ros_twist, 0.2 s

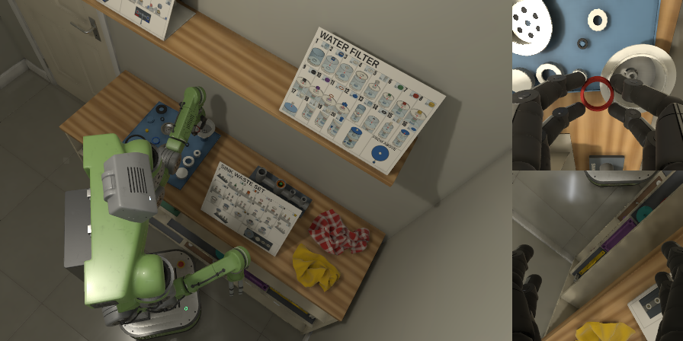R 362 -140 161, 0 0 -100, 0 100 0, 126, tips 18 -74 147, 18 74 147, -18 74 147, -18 -74 147. L 309 590 168, -1 1 -100, 72 69 0, 24, tips 18 20 146, 18 -20 146, -18 -21 146, -18 20 146. Base. Camera 199 -472 1775, 19 43 -88, 97 -20 12

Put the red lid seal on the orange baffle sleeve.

right_twist: {linear: {x: 0.000, y: 0.000, z: 0.000}, angular: {x: 0.00, y: 0.00, z: 0.00}}
right_gripper: {position: 0.126}
right_thumb: {thumb_x: 0.000, thumb_y: 0.000, thumb_z: 0.000}
right_index: {index_x: 0.000, index_y: 0.000, index_z: 0.000}
right_middle: {middle_x: 0.000, middle_y: 0.000, middle_z: 0.000}
right_ring: {ring_x: 0.000, ring_y: 0.000, ring_z: 0.000}
left_twist: {linear: {x: 0.182, y: -0.157, z: 0.032}, angular: {x: 0.00, y: 0.00, z: 0.00}}
left_gripper: {position: 0.023}
left_thumb: {thumb_x: 0.000, thumb_y: 0.000, thumb_z: 0.000}
left_index: {index_x: 0.000, index_y: 0.000, index_z: 0.000}
left_middle: {middle_x: 0.000, middle_y: 0.000, middle_z: 0.000}
left_ring: {ring_x: 0.000, ring_y: 0.000, ring_z: 0.000}
cmd_vel: {linear: {x: 0.000, y: 0.000}, angular: {z: 0.00}}
